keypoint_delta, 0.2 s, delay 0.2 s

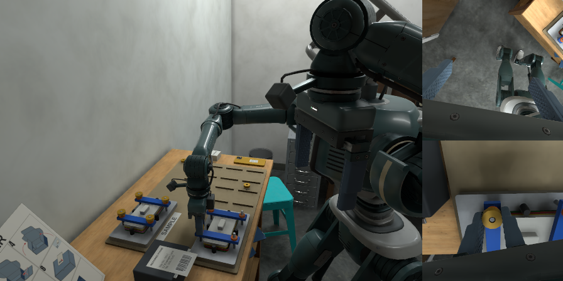R -50 572 687, 0 100 0, 11 0 99, 25. L 155 214 360, 0 100 0, -18 0 98, 110. Base. Camera 649, -1 39 92, 100 3 0

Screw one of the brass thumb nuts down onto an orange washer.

R499500502472500522529500478 L500500500 B500500500
